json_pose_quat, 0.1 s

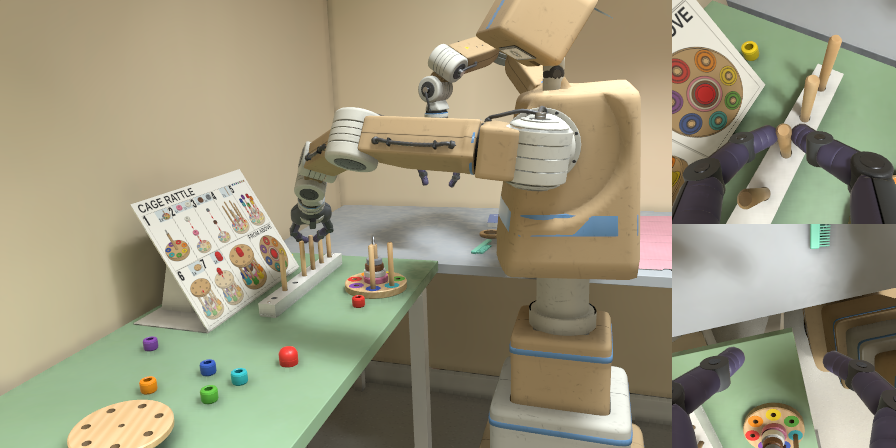R 327 -331 201, 0 0 -100, -97 26 0, 60, tips 0 -38 146, 0 38 146. L 579 -67 110, 36 -61 -71, -86 -50 0, 9, tips 0 13 146, 0 -12 147. Base. Camera -51 1206 495, 39 -89 -24, -92 -39 -7
{"right": {"position": [0.327, -0.331, 0.201], "rotation": [0.001, 0.608, -0.794, 0.001], "gripper": 0.060, "thumb": [0.000, -0.038, 0.146], "index": [0.000, 0.038, 0.146]}, "left": {"position": [0.579, -0.067, 0.110], "rotation": [0.190, 0.801, -0.462, 0.331], "gripper": 0.009, "thumb": [0.000, 0.013, 0.146], "index": [0.000, -0.012, 0.147]}, "base": [0.000, 0.000, 0.000]}

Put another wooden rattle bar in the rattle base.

{"right": {"thumb": [0.000, -0.039, 0.146]}, "left": {"gripper": 0.000, "thumb": [0.000, 0.006, 0.143], "index": [0.000, -0.001, 0.142]}}
